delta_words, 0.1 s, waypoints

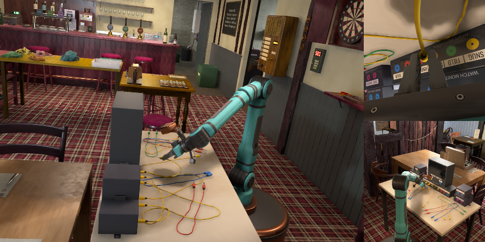R -4 693 1447, -70 67 25, -33 0 -94, 13. Camera 767, 4 32 95, 99 -12 0

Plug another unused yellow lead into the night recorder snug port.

R left 54 down 2 near 39 ccw 23 tipleft 1 close 12
